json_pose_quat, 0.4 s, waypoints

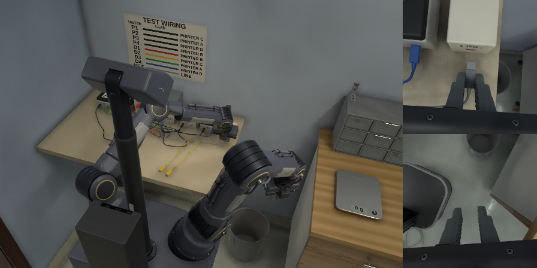R 275 -385 135, 18 10 -98, 49 -87 0, 22. L 635 -118 35, 42 0 -91, -1 -100 0, 13. Base. Camera -548 -343 1116, 72 21 -66, 31 -95 3
{"right": {"position": [0.275, -0.385, 0.135], "rotation": [0.028, -0.962, -0.254, -0.099], "gripper": 0.022}, "left": {"position": [0.635, -0.118, 0.035], "rotation": [0.000, -0.977, 0.003, -0.215], "gripper": 0.013}, "base": [0.000, 0.000, 0.000]}

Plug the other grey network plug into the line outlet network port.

{"right": {"rotation": [0.027, -0.962, -0.254, -0.099]}, "left": {"position": [0.643, -0.116, 0.035], "rotation": [-0.001, -0.976, 0.002, -0.216], "gripper": 0.000}}
